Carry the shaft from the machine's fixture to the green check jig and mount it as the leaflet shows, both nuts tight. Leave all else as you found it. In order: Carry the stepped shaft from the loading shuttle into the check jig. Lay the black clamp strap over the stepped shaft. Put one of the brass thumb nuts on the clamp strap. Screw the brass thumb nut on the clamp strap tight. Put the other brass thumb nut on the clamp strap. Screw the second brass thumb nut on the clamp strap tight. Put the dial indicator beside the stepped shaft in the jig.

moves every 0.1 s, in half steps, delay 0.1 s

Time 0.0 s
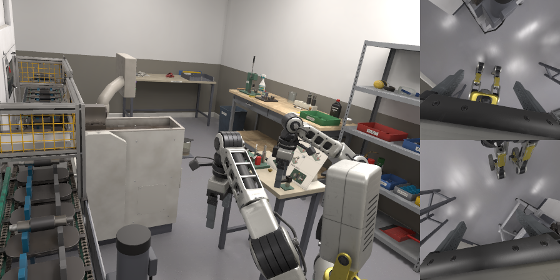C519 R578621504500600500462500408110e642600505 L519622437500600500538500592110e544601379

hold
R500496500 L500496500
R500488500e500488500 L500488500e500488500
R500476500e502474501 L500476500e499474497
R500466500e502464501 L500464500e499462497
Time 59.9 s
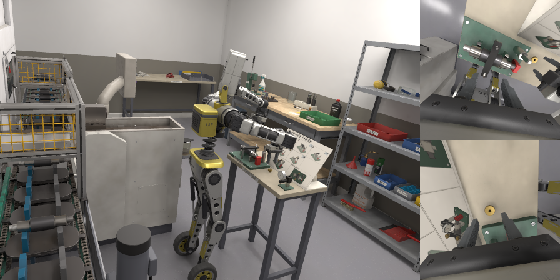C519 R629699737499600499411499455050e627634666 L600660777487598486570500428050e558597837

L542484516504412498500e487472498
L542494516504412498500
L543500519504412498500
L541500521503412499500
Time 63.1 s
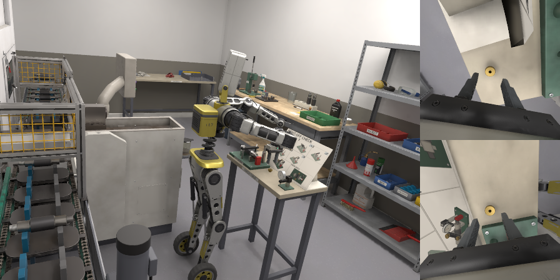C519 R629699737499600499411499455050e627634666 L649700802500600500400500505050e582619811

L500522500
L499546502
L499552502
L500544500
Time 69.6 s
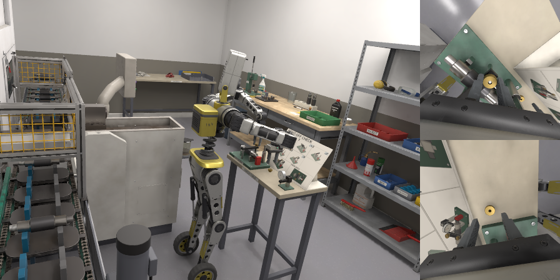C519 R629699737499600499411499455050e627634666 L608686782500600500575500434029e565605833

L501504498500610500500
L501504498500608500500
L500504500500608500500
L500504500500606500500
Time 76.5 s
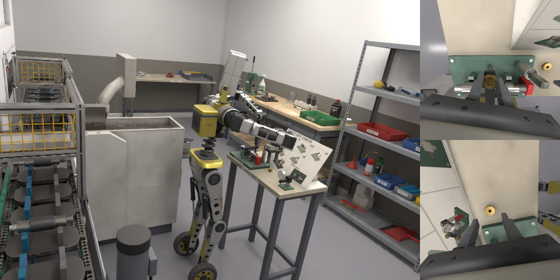C519 R629699737499600499411499455050e627634666 L608687782500600500502500400028e565607834

L500500500500600500500e499500502
L500500500500580500500
L500500500500552500500
L500500500500522500500
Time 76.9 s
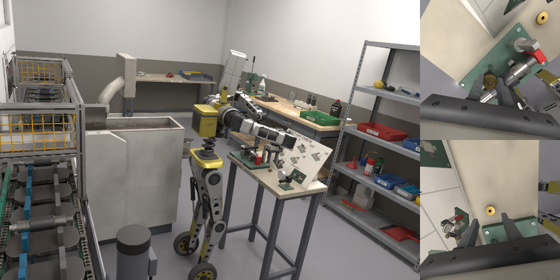C519 R630699736499600499411499455050e627634666 L608687782500600500439500421028e565607834

hold
hold
L500500500500500500514
hold
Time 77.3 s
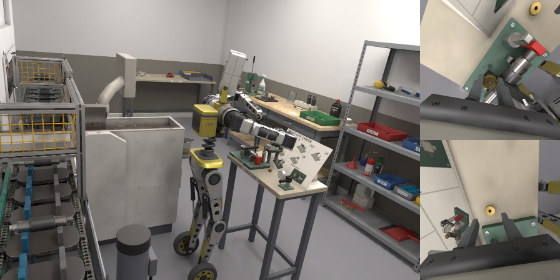C519 R629699737499600499411499455050e627634666 L608687782500600500435500424030e565608834

hold
hold
L500500500500486500500
L500500500500462500500
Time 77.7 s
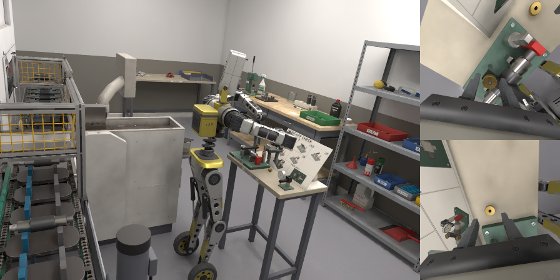C519 R629699737499600499411499455050e627634666 L608687782500600500438500422042e565608834

L500500500500434500500
L500500500500408500500
L500500500500394500500e504492493
L500500500500390500500
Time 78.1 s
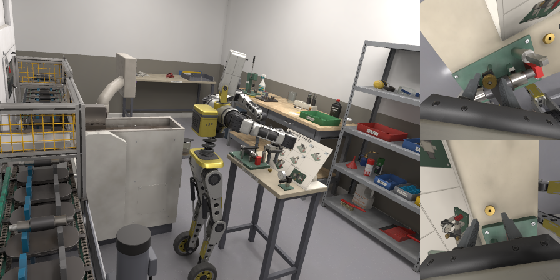C519 R629699737499600499411499455050e627634666 L608687782500600500497500400042e565607834

L500500500500388500500
L500500500500388500500e503494495
L500500500500388500500
L500500500500390500500e499488497
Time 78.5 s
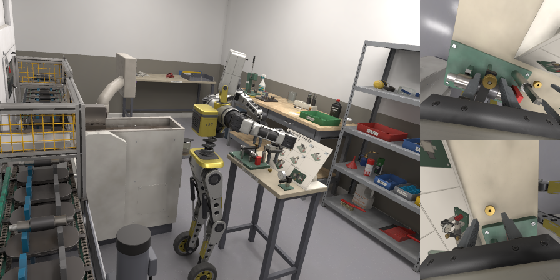C519 R630699737499600499411499455050e627634666 L608687782500600501573500432042e566605833

L500500500500390500500
L500498500500388500500
L498500499500388500500
L500500500500390500500e501488496
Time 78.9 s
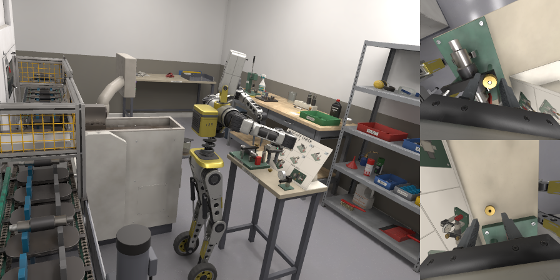C519 R629699737499600499411499455050e627634666 L608687782499600500600501510042e566604832

L500500500500390500500
L500500500500388500500
L500500500500388500500
L500500500500390500500e502486494
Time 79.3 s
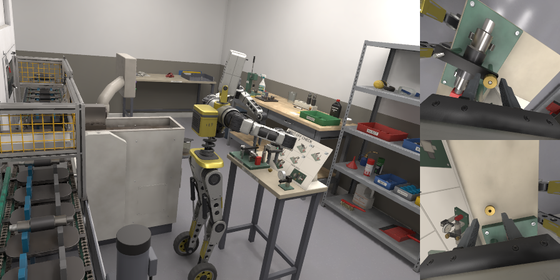C519 R629699737499600499411499455050e627634666 L608687782499600500559501581042e566602832

L500500500501390498500
L501500498501388498500
L500500500500388500500
L500500500500388500500e501484491
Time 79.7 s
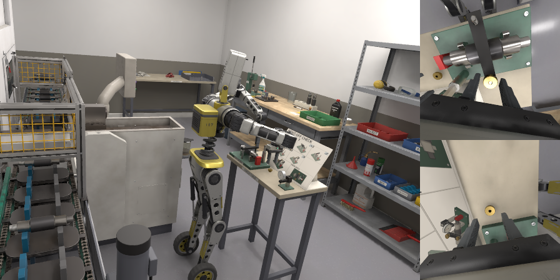C519 R630699736499600499411499455050e627634666 L608687782500600500479500598042e566599830

L500500500500390500500
L500500500500390500500
L500500500500400500500e502482489
L500500500500420500500
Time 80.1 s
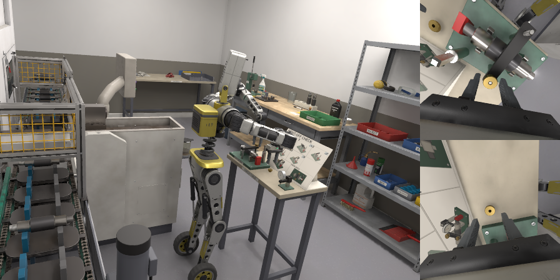C519 R629699737499600499411499455050e627634666 L608687782500600500414500552042e567595828

L500500500500448500460
L500500500500478500460
L501500498500496500471
L500500500500500500500
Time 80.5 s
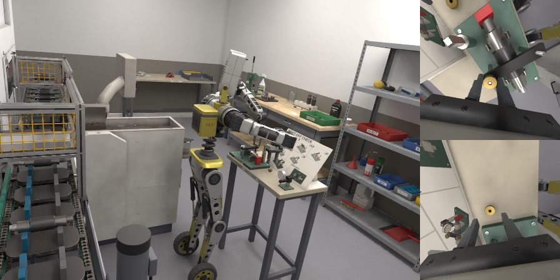C519 R629699737499600499411499455050e627634666 L608687782500600500405500530029e567594827

L500500500500514500500
L500500500500538500500
L501500498500568500500
L501500498500592500500
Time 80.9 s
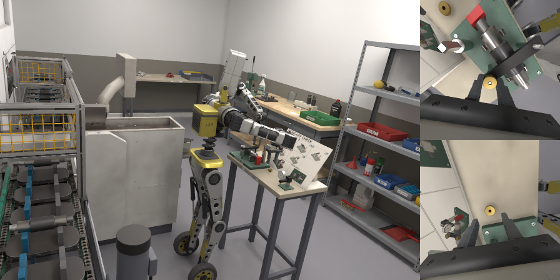C519 R629699737499600499411499455050e627634666 L608687782500600500417500556029e567596828

L501500498500606500500
L501500498500612500500e497510508
L501500498500612500500
L501500498500610500500
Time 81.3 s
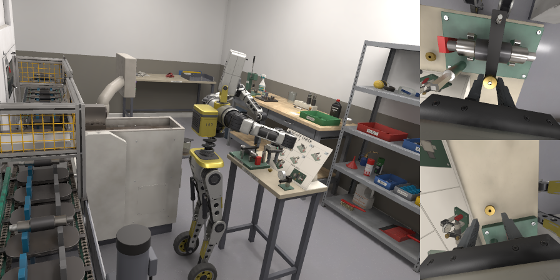C519 R629699737499600499411499455050e627634666 L608687782500600500485500599029e566599830

L501500498500612500500
L501500498500612500500
L501500498500612500500e501508503
L501500498500612500500
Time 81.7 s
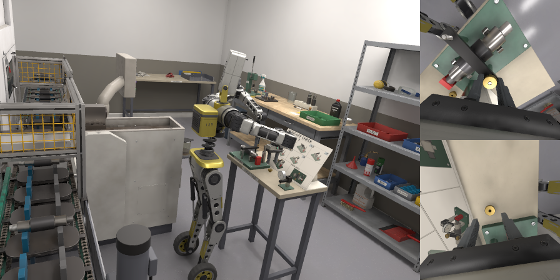C519 R629699737499600499411499455050e627634666 L608687782500600500564500577029e566602832

L501500498500610500500
L501500498500610500500
L501500498500612500500e499504502
L501500498500612500500
